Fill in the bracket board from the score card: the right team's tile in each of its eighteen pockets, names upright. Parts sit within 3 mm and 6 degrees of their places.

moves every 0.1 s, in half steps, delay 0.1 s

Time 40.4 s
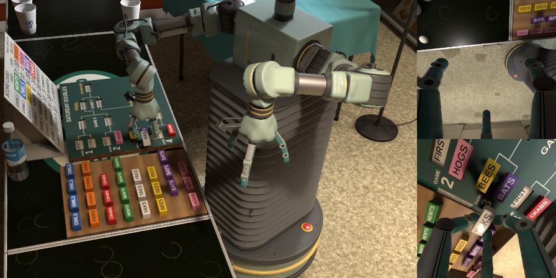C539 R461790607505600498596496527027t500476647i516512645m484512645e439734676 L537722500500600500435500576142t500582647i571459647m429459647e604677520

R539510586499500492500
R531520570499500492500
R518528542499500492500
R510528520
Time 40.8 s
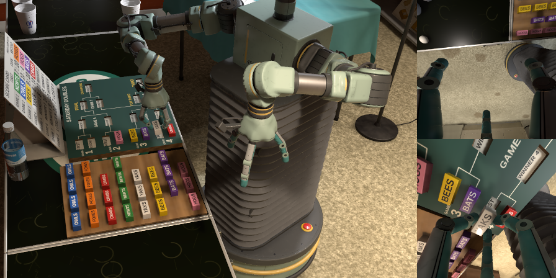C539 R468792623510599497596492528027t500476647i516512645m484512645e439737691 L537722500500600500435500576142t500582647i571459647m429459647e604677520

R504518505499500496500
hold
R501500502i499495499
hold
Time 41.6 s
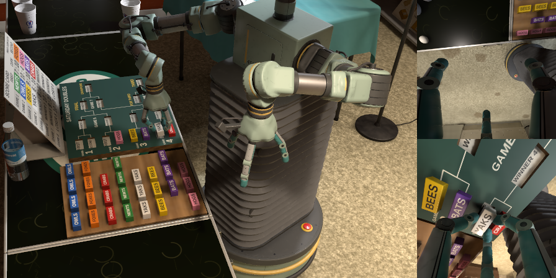C539 R469796625512599496596489528026t500476647i516512645m484512645e440739695 L537722500500600500435500576142t500582647i571459647m429459647e603677520

R501506502
R501504502
R499502503498500501500
R496500506
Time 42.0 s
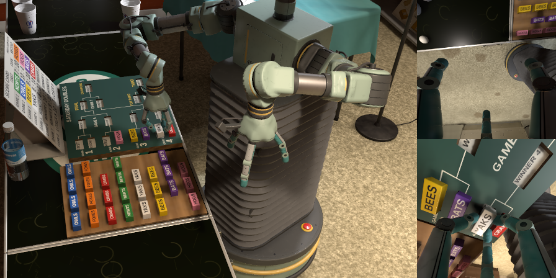C539 R469798625511599495596491528026t500476647i515512645m484512645e441740695 L537722500500600500435500576142t500582647i571459647m429459647e604677520

R497502503501500504500
R501504502505500507500i498496499
R506508500508500510500t500504498i501497500m499498499
R506508498509500512500t500499499i507500501m494501501
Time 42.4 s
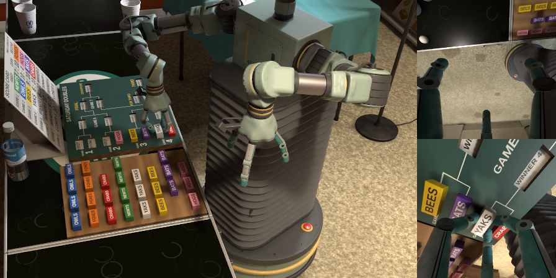C539 R469798626509599496596492528026t500476647i515512644m484512645e441740695 L537722500500600500435500576142t500582647i571459647m429459647e604677520

Rt500495500i510502502m491502502
Ri510503502m491503502
R501498502t500496500i507503501m493502501
Rt500499500i503501500m497501500
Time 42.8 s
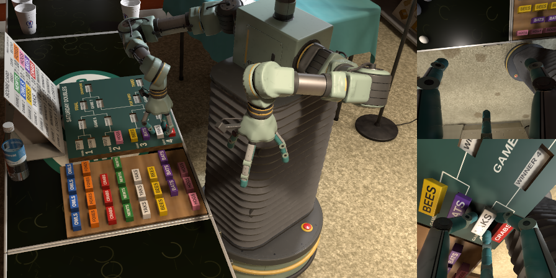C539 R469800625504600500596496527039t500472647i523514646m477514647e440740691 L537723500500600500435500576142t500582647i571459647m429459647e603677520

Ri501500500
R501494502t500499500
R503478501
R502460495
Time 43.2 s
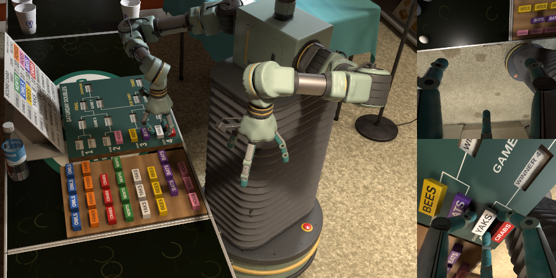C539 R469799625504600500596496527044t500470647i526515647m474515647e440740691 L537723500500600500435500576142t500582647i571459647m429459647e603677520

R510456464
R518464429501500502500
R525478396
R527488385
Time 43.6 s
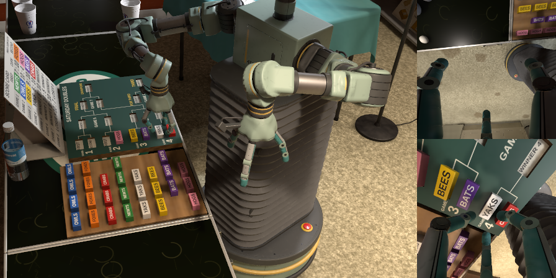C539 R471793617504600500596497527044t500470647i526515647m474515647e439737684 L537722500500600500435500576142t500582647i571459647m429459647e604677520

R528496382501500502500
R528496382500500504500
R527498385
R525498387
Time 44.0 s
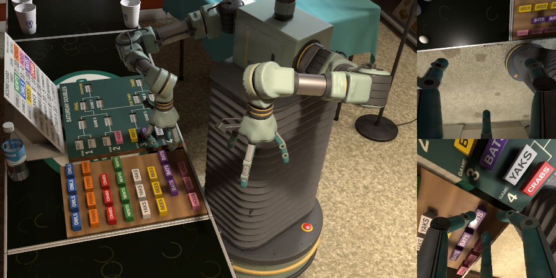C539 R476792595502600501596498527044t500469647i526515647m474515647e442737661 L537723500500600500435500576142t500582647i571459647m429459647e604677520

R523500399499500503500
R520502417
R513510446499500503500
R508516471
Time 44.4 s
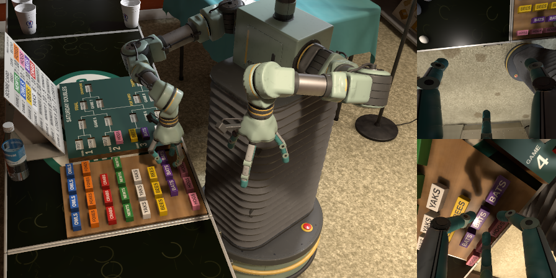C539 R480793577501600501596499527044t500469647i526515647m474515647e449736642 L537723500500600500435500576142t500582647i571459647m429459647e604677520

R505514490
hold
hold
hold
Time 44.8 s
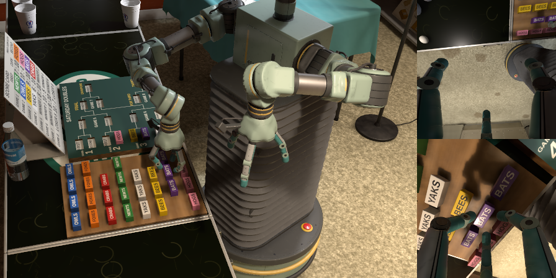C539 R481795575501600500596499527044t500469647i526515647m474515647e452737639 L537722500500600500435500576142t500582647i571459647m429459647e604677520

R499514503
R499528503t500504500i496498500m504498500
R500532504t500505500
R499522503499500503500t500505500i495498500m504498500
R501512502t500505500i495498500m504498500
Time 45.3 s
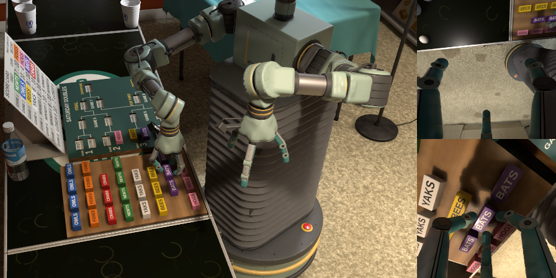C539 R481799575501600500596499527038t500473647i524513647m476513647e452740639 L537723500500600500435500576142t500582647i571459647m429459647e604677520

Rt500501499i498499499m502499499
Rt500504498i495497498m505497498
Rt500506497i494496497m506496497
Rt500506498i495496498
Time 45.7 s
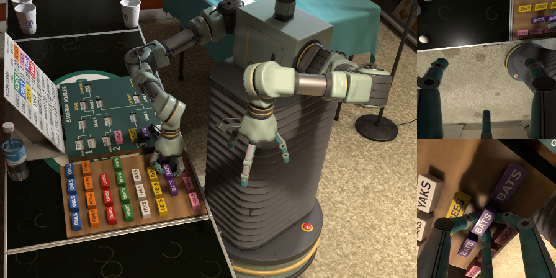C539 R481801575499600500596501527032t500475646i520512646m480512646e453741639 L537723500500600500435500576142t500582647i571459647m429459647e604677520

R501492502t500507498
R501476504i499496499m501496499
R498456507i500496499
R487442528499500498500t500506498m500495500
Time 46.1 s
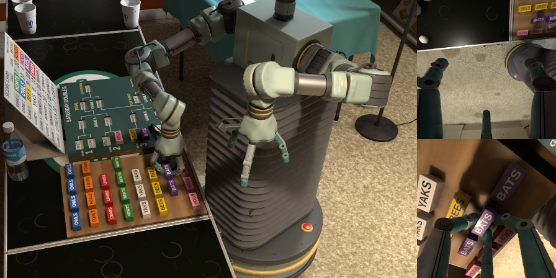C539 R481800575499600500596501527027t500476646i516512645m483512645e453740639 L537723500500600500435500576142t500582647i571459647m429459647e604677520

R474440555499500496500
R457458585
R451478600499500496500i501495500m500495499
R446492611500500496500e460506614
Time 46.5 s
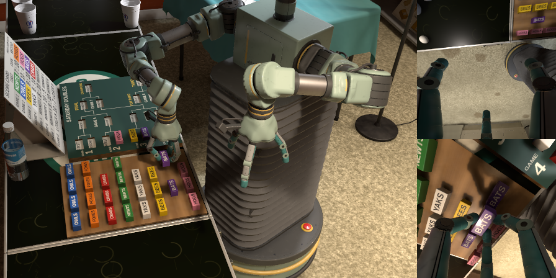C539 R477791583501600499596500527027t500476646i516512645m483511645e447734647 L537723500500600500435500576142t500582647i571459647m429459647e604677520

R447498612500500494500
R447498612500500494500i497497498m503497498
R446498611500500494500
R446498611
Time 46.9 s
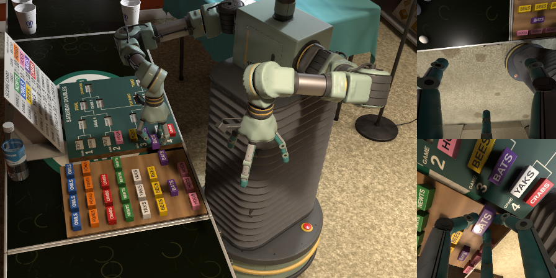C539 R467790603504600498596497527027t500475646i517511645m483511645e440735669 L537723500500600500435500576142t500582647i571459647m429459647e604677520

R446498611498500494500
R446498611498500494500
R446500611500500494500
R448498610500500496500i499496500m501496500
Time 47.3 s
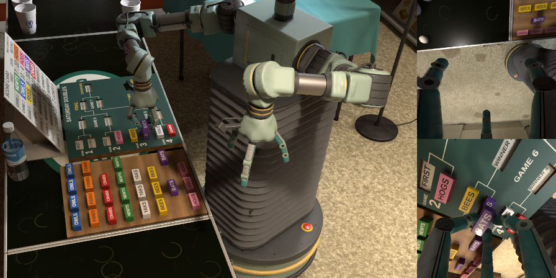C539 R457790622507600497596494527026t500475646i516511644m484511644e439733693 L537722500500600500435500576142t500582647i571459647m429459647e604677520

R450500605500498496500
R456508592499498496500
R466520573500500496500
R479528546
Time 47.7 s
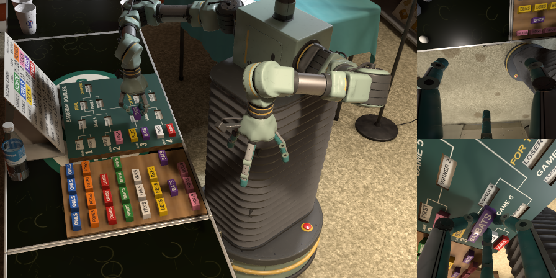C539 R447791641510599497596491528026t500475646i516511645m484511645e443730714 L537722500500600500435500576142t500582647i571459647m429459647e603677520

R490530523499500498500
R497518508499500498500i499495498m500495499
R501508502
hold
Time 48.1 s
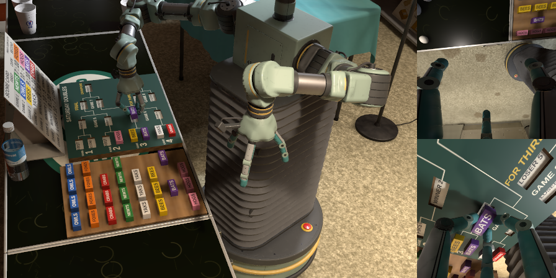C539 R444796647512599497595489528026t500475646i516511645m484511645e445731719 L537722500500600500435500576142t500582647i571459647m429459647e603677520

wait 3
R502496499
Ri501495500
R504496499
hold
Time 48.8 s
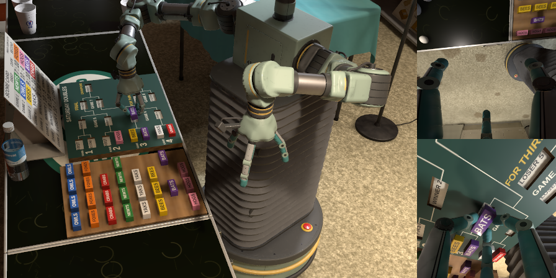C539 R444796647513599497595489528026t500475647i516511645m484511645e445731719 L537722500500600500435500576142t500582647i571459647m429459647e603677520

hold
hold
R501502502496500500500
R501506502494502500500
R501508502496502500500
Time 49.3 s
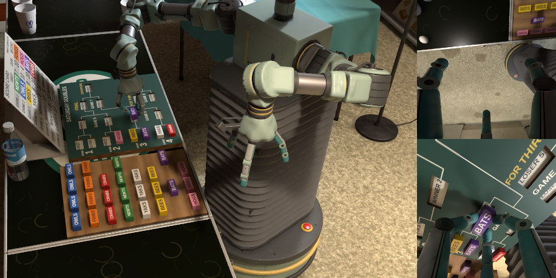C539 R444796647513599496595489528026t500475647i516511645m484511645e445731719 L537722500500600500435500576142t500582647i571459647m429459647e603677520

R503506501i498497498m502497498
R499502503
R497500503
R498502505500500506500
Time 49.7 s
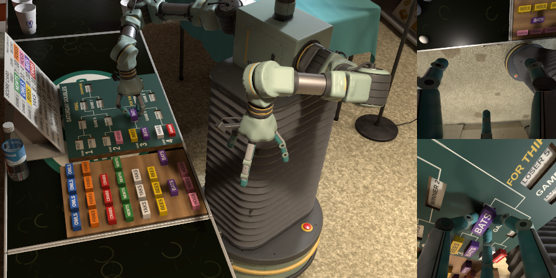C539 R444798647513599494596489527026t500475647i516511645m485511645e446732720 L537722500500600500435500576142t500582647i571459647m429459647e603677520

R503506503503500514500t500505498i499498499m501498499
R508508499504500522500t500502500i500499500m500499500
R510510498505500524500t500499500i501500500m499500500
R508506499t500498500i502501500m498501500
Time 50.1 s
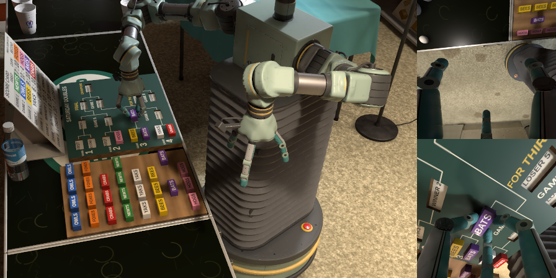C539 R444799647506600496596496527026t500475647i515512644m484512645e445732720 L537722500500600500435500576142t500582647i571459647m429459647e603677520

R506502500501500508500t500497499i504501500m497501500
R502498499t500496499i505502500m496502500
Rt500496500i507503501m493502501
Rt500498501i506502502m493502502
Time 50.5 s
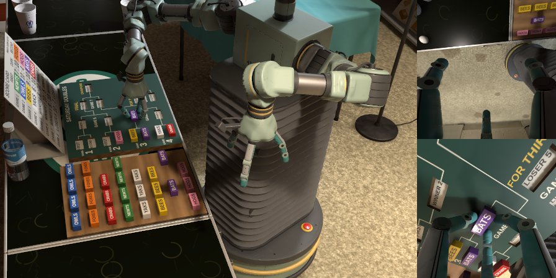C539 R445800647498600497596503527035t500470646i520513645m481513645e445733719 L537722500500600500435500576142t500582647i571459647m429459647e603677520

R503494501i505501502
R503478501m497501501
R505460496i503501501
R518454469
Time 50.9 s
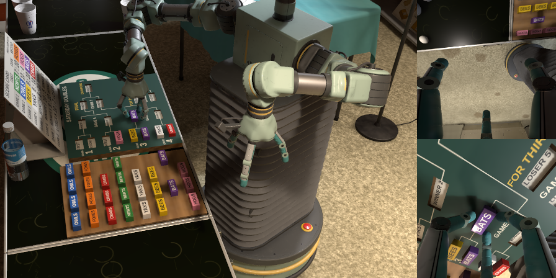C539 R445799647498600497596502527043t500469647i525515646m475515646e445732719 L537722500500600500435500576142t500582647i571459647m429459647e603677520

R538460436m499500500
R551476410502500499500
R559488396
R560496394502500499500
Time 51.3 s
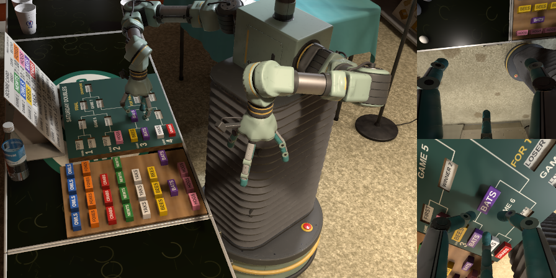C539 R450792638498600497596502527045t500469647i526515647m474515646e442732709 L537722500500600500435500576142t500582647i571459647m429459647e603677520

R563496395
R561496395502500499500
R561498395
R561498395
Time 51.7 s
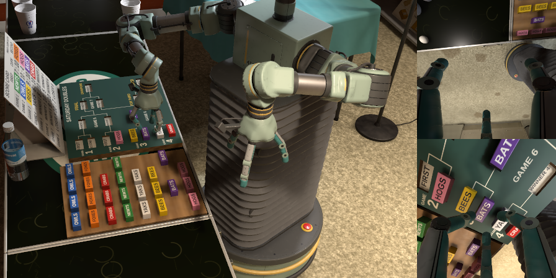C539 R461792618499600498596501527045t500469647i526515647m474515646e439736686 L537723500500600500435500576142t500582647i571459647m429459647e603677520

R558498399
R552500412500498500500
R542504426
R530510450501500497500
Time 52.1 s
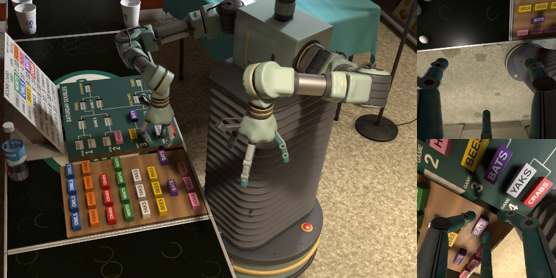C539 R472792599499600499596501528045t500469647i526515647m474515646e442737663 L537723500500600500435500576142t500582647i571459647m429459647e603677520

R517516472
hold
R503506501
hold
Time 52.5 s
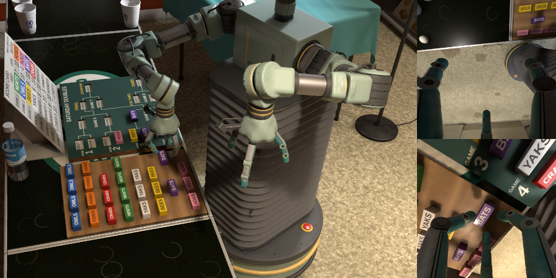C539 R476795592500600500596500528045t500469647i526515647m474515646e445739655 L537723500500600500435500576142t500582647i571459647m429459647e604677520

R501498502
hold
R499500503
R499514503
R499528503t500505500i496497500m503498500
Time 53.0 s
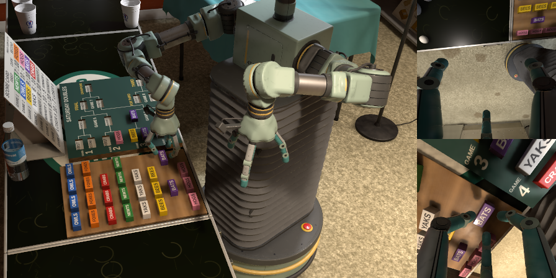C539 R476795592500600500596500528045t500469647i526515647m474515646e445739655 L537723500500600500435500576142t500582647i571459647m429459647e604677520

R499532503t500506500i495497500m504498500
R501524502t500506500i495497500m504498500
Rt500505500i495497500m504498500
Rt500501499m504498500
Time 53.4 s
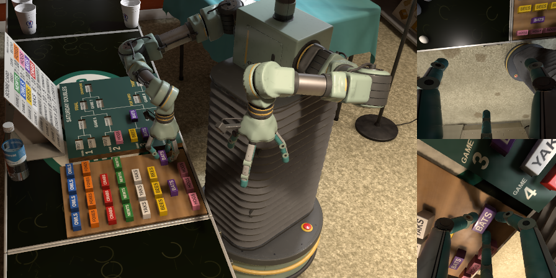C539 R475800592500600500596500527036t500474647i522513647m477513646e445743656 L537723500500600500435500576142t500582647i571459647m429459647e604677520

Rt500504498i497498498m502498499
Rt500508497i494496496m505496497
Ri494496497m505496497
Rt500508497i496495498m504495498
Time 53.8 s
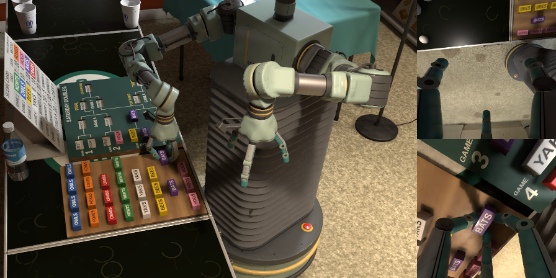C539 R476801592500600500596500527030t500476647i518512646m480512646e446743656 L537723500500600500435500576142t500582647i571459647m429459647e604677520

Ri499495499m502495499
R499498503i500494499m501495499
R500498504
hold
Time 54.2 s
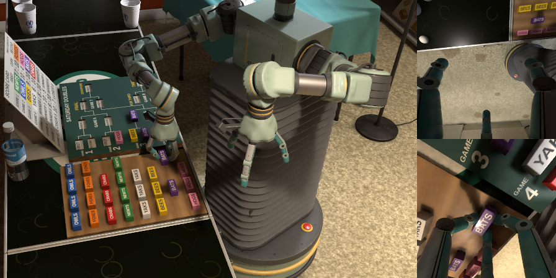C539 R475801592500600500596500528027t500476647i516511645m483512645e445743656 L537723500500600500435500576142t500582647i571459647m429459647e604677520

hold
hold
R499474503i500495499m500494499
R495452508
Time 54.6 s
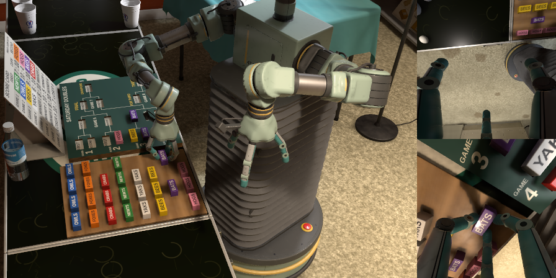C539 R476801593500600500596500528027t500476647i517511645m483512645e445743656 L537723500500600500435500576142t500582647i571459647m429459647e604677520

R475438531
R455444560
R434462585499500498500i501495499m499495499
R423480600
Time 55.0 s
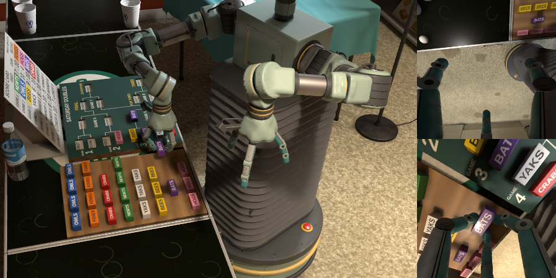C539 R472792597500600500596500528027t500476647i517511645m482511645e442737661 L537723500500600500435500576142t500582647i571459647m429459647e604677520

R419494606499500496500
R417498607499500496500
R419498606500500496500
R416498605
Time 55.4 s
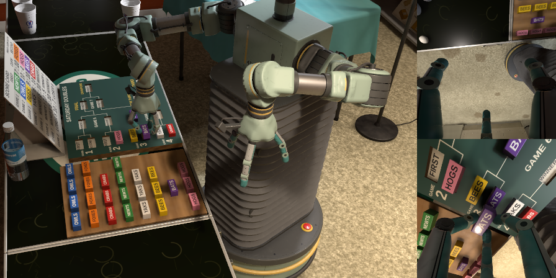C539 R457790615502600499596498528028t500476647i517511645m482511645e438733684 L537722500500600500435500576142t500582647i571459647m429459647e604677520

R416498605501500497500
R419498606499500496500
R419498606499500496500
R419498606499500496500
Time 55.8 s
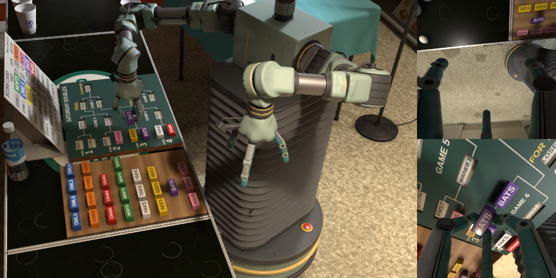C539 R442790634505600499596496528028t500476647i517511645m482511645e440730706 L537722500500600500435500576142t500582647i571459647m429459647e604677520

R416498605
R418496604499500498500
R418496604501500497500
R419498606500500496500
